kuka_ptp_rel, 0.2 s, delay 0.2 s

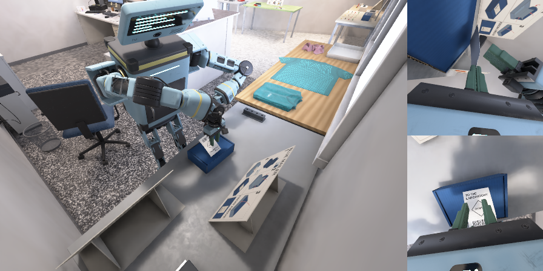R joints 119 -4 -124 87 109 -57 78, 426 54 156, 5 1 -100, 5 -100 0, 30. L joints 78 54 -119 133 -49 -41 36, 354 74 149, 62 -74 -26, 41 3 91, 0. Torso joints 498. Base. Camera 892 -435 860, -54 47 -70, 67 75 -1

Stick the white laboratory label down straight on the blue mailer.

R: PTP_REL {A1 -1.51, A2 -0.26, A3 -0.88, A4 -1.01, A5 -0.96, A6 0.84, A7 -0.18}
L: PTP_REL {A1 -1.24, A2 -1.00, A3 -1.01, A4 -1.41, A5 -2.59, A6 -1.06, A7 1.51}
L: GRIP(0.2)
